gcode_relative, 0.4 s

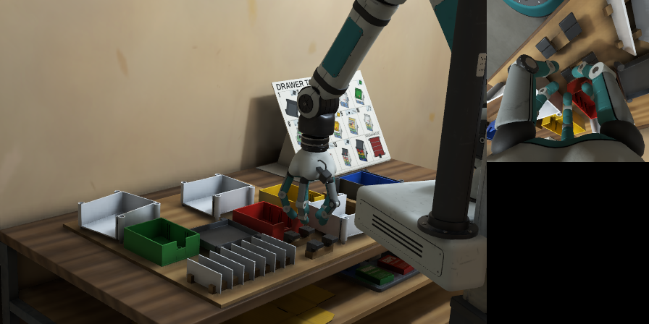R 458 146 879, 0 0 -100, 92 40 0, 54, tips 0 -36 146, 24 -7 147, 20 28 146, -20 27 147, -23 -7 146. Base. Camera -932 890 1447, 89 -37 -28, -37 -93 5

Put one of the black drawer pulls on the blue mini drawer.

G91 G1 X-0.6 Y0.5 Z-26.9 A-0.1 B0.1 C-0.5 S53.8
